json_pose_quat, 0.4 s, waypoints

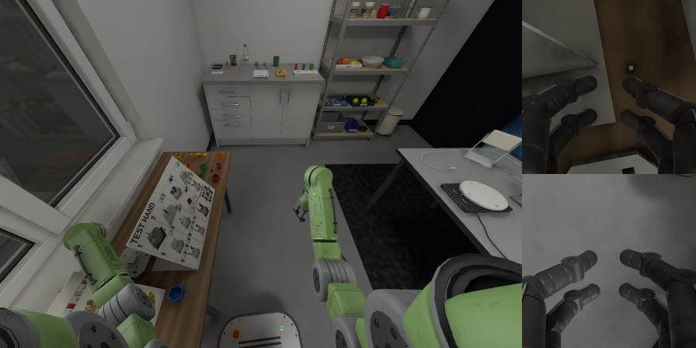R 501 -248 96, 0 0 -100, -25 97 0, 20, tips 18 -18 146, 18 18 147, -18 17 146, -18 -17 146. L 274 535 62, -48 12 -87, 28 96 -2, 22, tips 19 19 147, 18 -19 147, -18 -20 147, -18 19 147. Base. Camera 112 -7 800, 68 -7 -73, -10 -100 0
{"right": {"position": [0.501, -0.248, 0.096], "rotation": [0.000, -0.128, 0.992, -0.002], "gripper": 0.020, "thumb": [0.018, -0.018, 0.146], "index": [0.018, 0.018, 0.147], "middle": [-0.018, 0.017, 0.146], "ring": [-0.018, -0.017, 0.146]}, "left": {"position": [0.274, 0.535, 0.062], "rotation": [0.255, -0.140, -0.957, -0.024], "gripper": 0.022, "thumb": [0.019, 0.019, 0.147], "index": [0.018, -0.019, 0.147], "middle": [-0.018, -0.020, 0.147], "ring": [-0.018, 0.019, 0.147]}, "base": [0.000, 0.000, 0.000]}

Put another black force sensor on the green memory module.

{"right": {"rotation": [0.001, -0.128, 0.992, -0.002], "gripper": 0.021}, "left": {"position": [0.252, 0.558, 0.038], "rotation": [0.342, -0.205, -0.915, -0.059], "thumb": [0.019, 0.020, 0.147], "ring": [-0.018, 0.020, 0.147]}}
